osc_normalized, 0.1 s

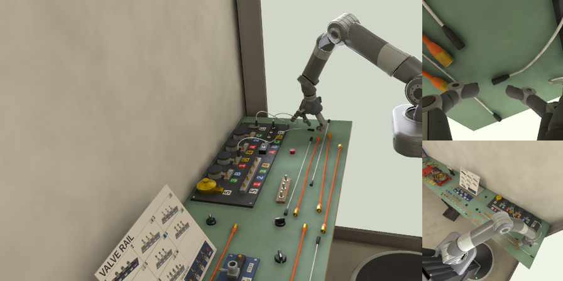R 504 -440 26, -7 -17 -98, 78 -63 5, 44, tips 0 -35 158, 30 125 156, 0 33 159, -30 122 159. Base. Camera 273 1548 1019, 33 -82 -46, -94 -32 -12

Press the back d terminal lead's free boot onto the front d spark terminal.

[0.000, 0.000, 0.000, 0.000, 0.000, 0.000, 0.43, 0.000, 0.000, 0.000, 0.000, 0.000, 0.000, 0.000, 0.000, 0.000, 0.000, 0.000, 0.000, 0.000, 0.000, 0.000]
